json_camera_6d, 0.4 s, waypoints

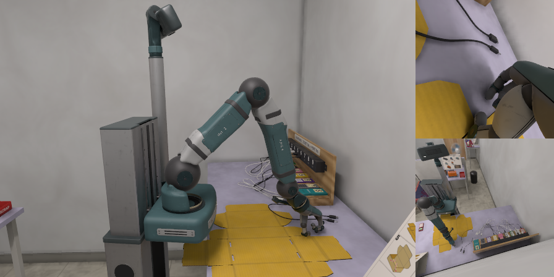R 397 365 1073, 10 99 4, 90 -11 43, 14, tips 17 27 106, 17 68 107, 6 44 74. Base. Camera 580, -3 -98 -20
{"arm": {"position": [0.397, 0.365, 1.073], "rotation": [-0.427, 0.003, 0.904, 0.898, -0.110, 0.425], "gripper": 0.014, "thumb": [0.017, 0.027, 0.106], "index": [0.017, 0.068, 0.107], "middle": [0.006, 0.044, 0.074]}, "base": [0.000, 0.000, 0.000]}

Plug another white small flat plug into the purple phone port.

{"arm": {"position": [0.395, 0.366, 1.071], "rotation": [-0.423, 0.002, 0.906, 0.901, -0.109, 0.421], "gripper": 0.015, "thumb": [0.018, 0.025, 0.107], "index": [0.017, 0.068, 0.108], "middle": [0.006, 0.044, 0.075]}, "base": [0.000, 0.000, 0.000]}
